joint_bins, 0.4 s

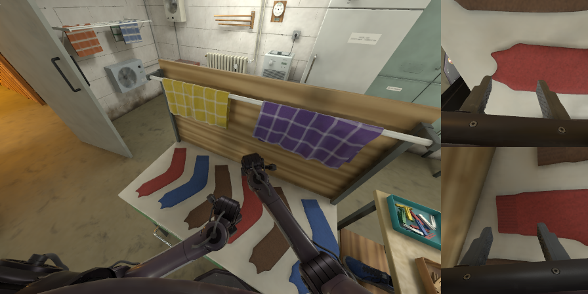R joints 22 5 -36 85 16 -86 99, 578 -77 893, 36 -11 -93, -92 -19 -33, 60. L joints 2 14 -55 112 39 -106 61, 320 20 867, 0 0 -100, 68 -73 0, 60. Torso joints 810. Base. Head 9 45. Camera 135 12 1524, 70 11 -70, 15 -99 0

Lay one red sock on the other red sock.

131 115 145 112 121 127 119 140 127 126 130 124 128 131 126 140 128 128 128 128 128 128
